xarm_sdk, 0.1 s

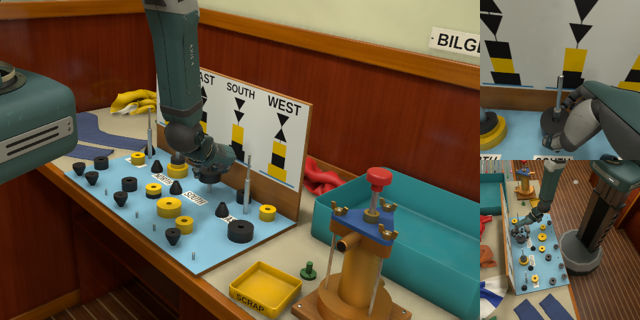R 667 5 889, 37 44 -82, 76 -64 0, 33, tips 14 13 124, 15 77 125, 7 45 63. Camera -267 -483 1400, 83 37 -41, 43 -90 6
arm.set_servo_cartesian([667.5, 4.7, 889.3, 179.9, -35.0, 50.0])
arm.set_gripper_position(290)
arm.move_thumb(13.9, 13.3, 124.4)
arm.move_index(14.7, 77.1, 125.2)
arm.move_middle(6.6, 45.0, 62.8)

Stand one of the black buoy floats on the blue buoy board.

arm.set_servo_cartesian([667.6, 4.7, 859.2, 179.7, -35.0, 50.0])
arm.set_gripper_position(158)
arm.move_thumb(15.2, 26.4, 122.4)
arm.move_index(16.3, 63.2, 123.2)
